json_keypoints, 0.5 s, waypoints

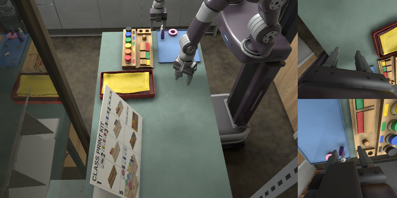R 442 -235 110, 1 1 -100, 100 -7 1, 63. L 379 222 170, -1 0 -100, 78 -63 -1, 50. Base. Camera 620 1000 1120, -6 -58 -81, -99 10 0
{"right": {"points": [441.3, -235.5, 230.4, 400.8, -231.6, 110.1, 483.5, -237.6, 110.7]}, "left": {"points": [379.8, 221.7, 290.4, 405.9, 199.6, 170.1, 351.3, 244.1, 170.7]}, "base": [0.0, 0.0, 0.000]}

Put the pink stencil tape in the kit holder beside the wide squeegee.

{"right": {"points": [347.6, -294.6, 218.7, 304.8, -291.0, 98.7, 390.5, -297.3, 98.8]}, "left": {"points": [379.6, 221.4, 290.5, 406.0, 199.3, 170.2, 351.3, 243.9, 170.7]}, "base": [-0.1, 0.0, 0.000]}
